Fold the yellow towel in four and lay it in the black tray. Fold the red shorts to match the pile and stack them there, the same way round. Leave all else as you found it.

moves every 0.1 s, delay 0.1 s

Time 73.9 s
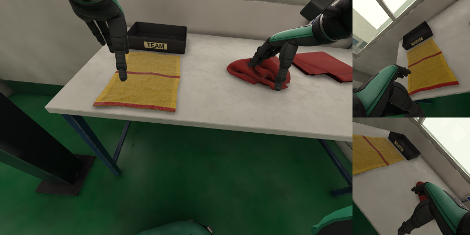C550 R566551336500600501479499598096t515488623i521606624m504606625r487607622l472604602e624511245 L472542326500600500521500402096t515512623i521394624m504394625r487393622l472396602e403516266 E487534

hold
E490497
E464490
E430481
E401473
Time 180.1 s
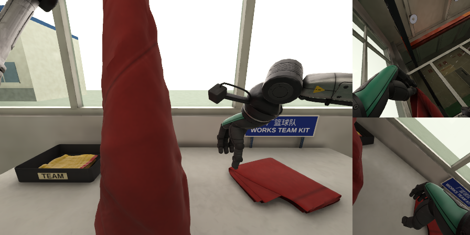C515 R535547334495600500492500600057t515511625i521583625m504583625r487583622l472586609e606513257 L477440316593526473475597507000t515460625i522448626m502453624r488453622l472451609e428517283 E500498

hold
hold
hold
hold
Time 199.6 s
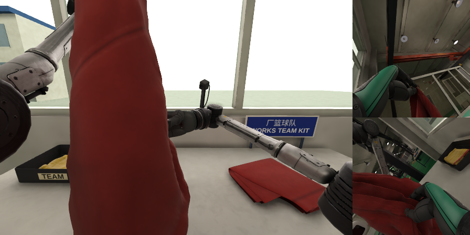C515 R488523324464495407407511535010t515533625i521559625m504557625r487556622l472557609e569542288 L477442305565517426488599513000t515460625i522448626m502453624r488453622l472451609e445508281 E500498

Rt500506500i500495500m500495500r500494500l500495500
Rt500506500i500495500m500495500r500494500l501495500
Rt500507500i500495500m500495500
Rt500508499i500494499m500494500
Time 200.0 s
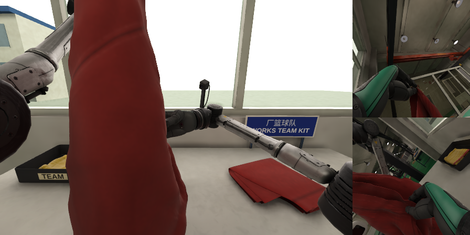C515 R488523324464495407407511535000t515538625i521554626m504551626r487549622l472551609e569542288 L477442305565517426488599513000t515460625i522448626m502453624r488453622l472451609e445508281 E500498

Rt500509498i500493498l500499500
Rt501512496m500496498
Rt502526490i499486495m501493496
Rt504538482i498480491m501490493
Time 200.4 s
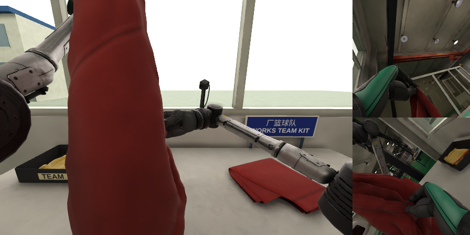C515 R488523324464495407407511535000t515538626i521553626m503550627r487548622l472549609e569542288 L477442305565517426488599513000t515460625i522448626m502453624r488453622l472451609e445508281 E500498

Rt504540479i497478489m502489493
Ri497478490
Rt504539480m502489494
Rt503539480
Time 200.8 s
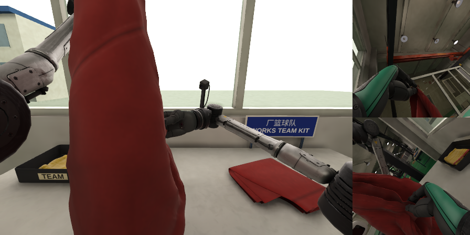C515 R488523324464495407407511535000t517541625i523553627m508551626r487547622l472549609e569542288 L477442305565517426488599513000t515460625i522448626m502453624r488453622l472451609e445508281 E500498

hold
hold
Ri497477489
hold
hold
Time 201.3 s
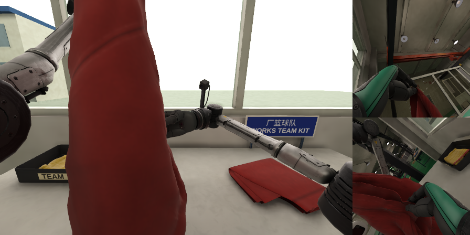C515 R488523324464495407407511535000t516541625i522554627m505551626r487547622l472549609e569542288 L477442305565517426488599513000t515460625i522448626m502453624r488453622l472451609e445508281 E500498

hold
Rm500487493
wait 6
R502499500501501500500 L499499500500499500500
R503498501503502499500 L497499501500498500500e497489495
